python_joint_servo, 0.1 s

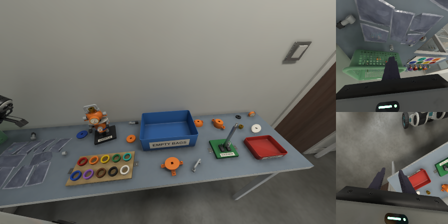R joints 123 78 -117 87 -84 96 -150, 421 -520 178, 0 0 -100, 38 93 0, 49. L joints 91 82 -112 51 -121 83 -73, 220 860 99, -46 53 -71, -75 -66 0, 0. Torso joints 345. Base. Head 13 40. Camera 153 20 524, 74 17 -64, 23 -97 0
right.servo_j([2.139, 1.365, -2.036, 1.523, -1.465, 1.669, -2.617])
right.gripper.move(0.049)
left.servo_j([1.584, 1.438, -1.961, 0.884, -2.105, 1.455, -1.276])
left.gripper.move(0.000)
torso.move(0.345)
base.move(0.000, 0.000, 0.000)
head.move(0.230, 0.699)

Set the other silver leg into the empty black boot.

right.servo_j([2.139, 1.365, -2.036, 1.523, -1.465, 1.670, -2.616])
left.servo_j([1.619, 1.492, -1.932, 0.896, -2.092, 1.428, -1.373])
